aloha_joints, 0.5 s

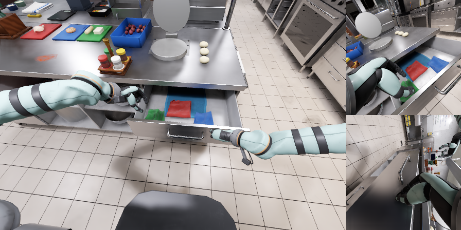R joints 79 67 -111 122 -17 -30 69, 444 -143 786, 58 2 -82, 11 99 10, 0, tips 14 35 105, 14 41 105, 5 37 55. L joints 55 77 -50 128 77 -56 83, 461 158 933, -8 -42 -91, -98 19 1, 18, tips 13 -18 104, 13 -61 105, 6 -36 63. Torso joints 215. Base. Head 6 46. Camera 152 8 1327, 57 7 -82, 10 -100 -2
[0.967, 1.343, -0.876, 2.229, 1.343, -0.982, 1.449, 0.23, 0.013, -0.018, 0.104, 0.013, -0.061, 0.105, 0.006, -0.036, 0.063, 1.374, 1.165, -1.933, 2.123, -0.301, -0.532, 1.204, 0.00, 0.014, 0.035, 0.105, 0.014, 0.041, 0.105, 0.005, 0.037, 0.055, 0.215, 0.000, 0.000, 0.000, 0.098, 0.799]

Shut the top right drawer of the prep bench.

[0.967, 1.341, -0.877, 2.226, 1.344, -0.981, 1.447, 0.23, 0.013, -0.017, 0.105, 0.012, -0.061, 0.105, 0.006, -0.037, 0.063, 1.333, 1.133, -1.849, 1.993, -0.389, -0.463, 1.207, 0.00, 0.016, 0.062, 0.090, 0.020, 0.016, 0.091, 0.005, 0.037, 0.053, 0.215, 0.000, 0.000, 0.000, 0.100, 0.799]
